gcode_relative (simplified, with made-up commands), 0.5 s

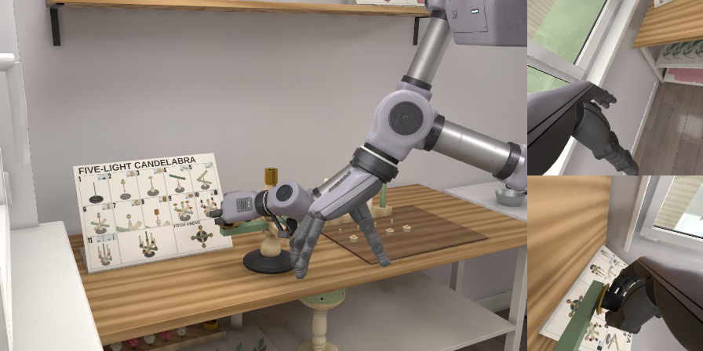R 568 -268 154, 39 -82 -41, 91 42 3, 30, tips 11 24 123, 23 70 126, 5 69 125, -12 43 56, -28 40 51. L 317 326 304, -15 17 -97, -99 4 16, 96, tips 15 12 123, 26 -105 124, 5 -106 125, -16 -106 122, -40 -102 103. Base. Camera 384 1024 618, 7 -96 -26, -100 -7 0

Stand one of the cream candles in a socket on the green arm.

T1 G91 G1 X-11.4 Y21.8 Z8.9 A0.0 B0.0 C0.0 S37.3
T1 M100 (thumb) 3.1 0.3 1.4
T1 M100 (index) 0.3 1.4 0.0
T1 M100 (middle) 0.0 1.2 0.0
T1 M100 (ring) 0.3 -2.5 6.8
T1 M100 (little) 0.5 -1.1 5.5
